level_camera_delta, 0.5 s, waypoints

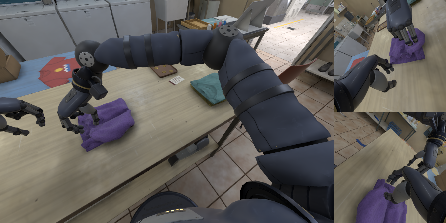R -260 342 228, 1 100 0, -86 0 -52, 30, tips 15 25 125, 24 69 125, 6 70 126, -10 40 66, -21 39 59. L -426 332 216, 0 100 0, -51 0 -86, 26, tips 15 -27 124, 24 -67 125, 6 -67 125, -10 -40 66, -22 -39 59. Base. Head -14 50. Camera 1304, 0 76 64, 100 0 0

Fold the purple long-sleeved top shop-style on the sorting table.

R478500484500493500499t500500500i500500500m500499500r500501499l500500500 L480500475500493500500t500501500i500500500m500500500r500500500l501500500 B500500472
